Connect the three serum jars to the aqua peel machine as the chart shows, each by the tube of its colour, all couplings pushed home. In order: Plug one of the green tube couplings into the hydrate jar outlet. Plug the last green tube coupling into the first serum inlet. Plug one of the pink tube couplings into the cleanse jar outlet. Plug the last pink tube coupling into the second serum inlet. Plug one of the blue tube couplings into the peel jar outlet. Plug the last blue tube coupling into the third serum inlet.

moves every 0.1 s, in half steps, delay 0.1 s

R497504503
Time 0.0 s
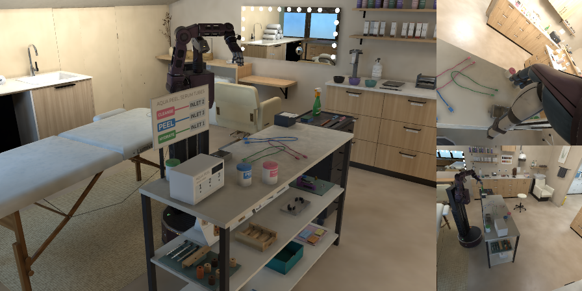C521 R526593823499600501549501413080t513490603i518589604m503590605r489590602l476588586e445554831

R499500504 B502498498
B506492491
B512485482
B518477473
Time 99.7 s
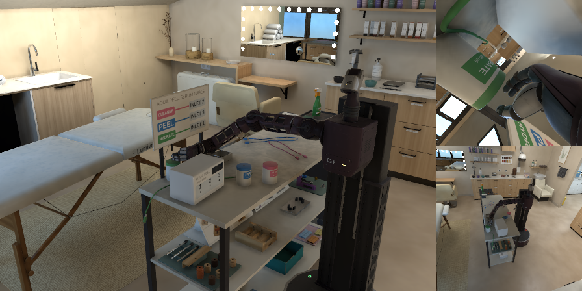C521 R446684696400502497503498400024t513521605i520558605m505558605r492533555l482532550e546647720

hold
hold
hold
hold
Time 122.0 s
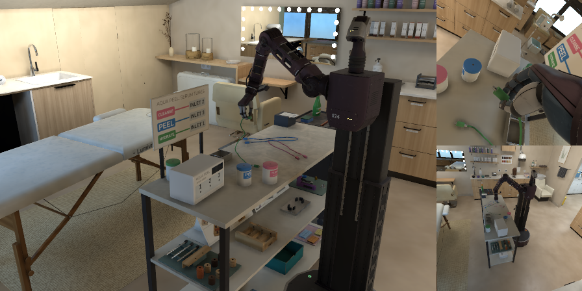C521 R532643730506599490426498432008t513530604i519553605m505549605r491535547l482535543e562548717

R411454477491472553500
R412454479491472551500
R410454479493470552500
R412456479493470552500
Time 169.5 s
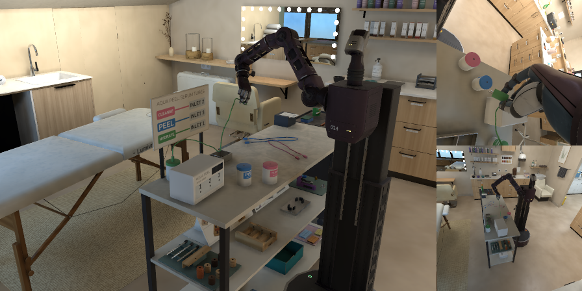C521 R530624724472596497539508408005t513530604i520551605m501542605r492536547l482535542e579547712

B519531490
B524540487
B529546484
B532551482
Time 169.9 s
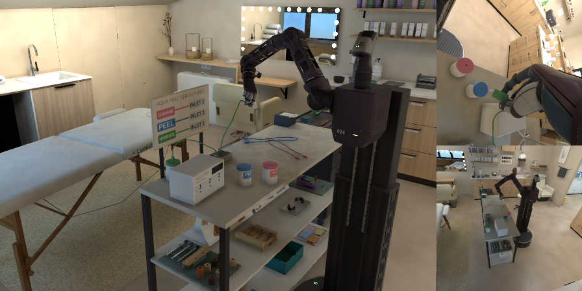C521 R538623708472596498535509407005t513530604i520551605m501543605r492536547l482535542e586547696

B534554481
B535556481
B534554481
B533552482
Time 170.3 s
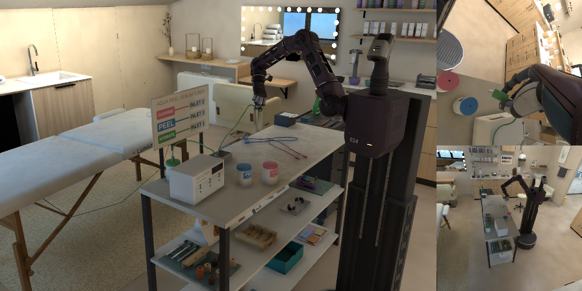C521 R549623685472596500529509405005t513530604i520551605m501543605r492536547l482535542e595547673

B529546484
B524539486
B518530490
B513520493
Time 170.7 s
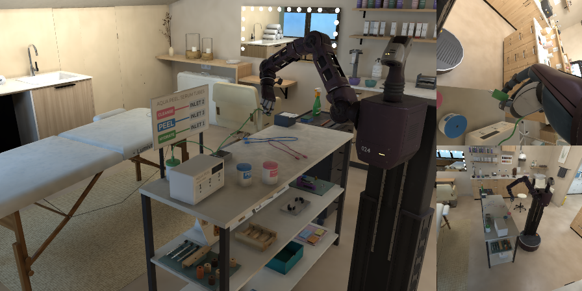C521 R554623671472596501526509404005t513530604i520551605m501543605r492536547l482535542e601547656

B507510496
B505503498
B511502496
B522504491
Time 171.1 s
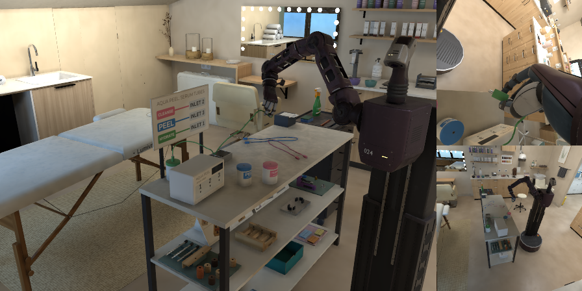C521 R554624670472596501525508403005t513530604i520551605m501543605r492536547l482535542e600547652

B534506487
B544508484
B552510480
B558510478
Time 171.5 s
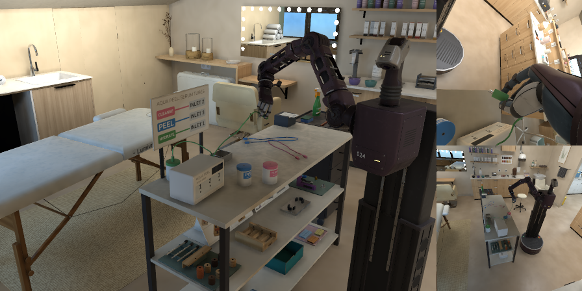C521 R546623660472596503520509402005t513530604i520551605m501543605r492536547l482535542e592547641

B563511476
B566511474
B566512474
B565511475
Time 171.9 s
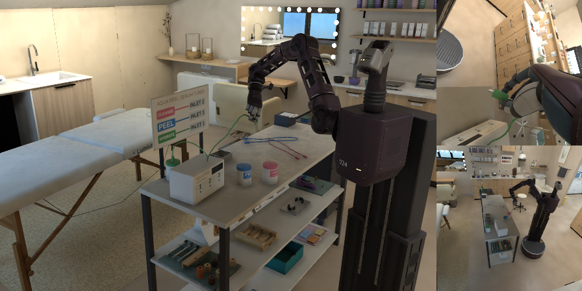C521 R531624647472596505512509401005t513530604i520551605m501543605r492536547l482535542e577547626

B562511476
B559510477
B551509480
B543508484
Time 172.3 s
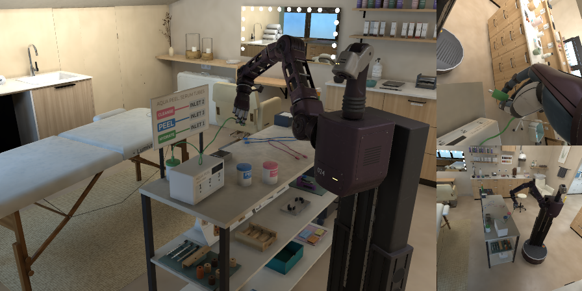C521 R519623638473596507506509401005t513530604i520551605m501543605r492536547l482535542e563547613

B534506487
B524504491
B513502495
hold
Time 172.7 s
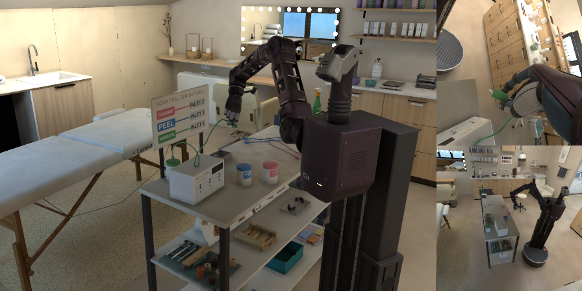C521 R513624634473596508503509400005t513530604i520551605m501543605r492536547l482535542e556547607

hold
hold
hold
hold
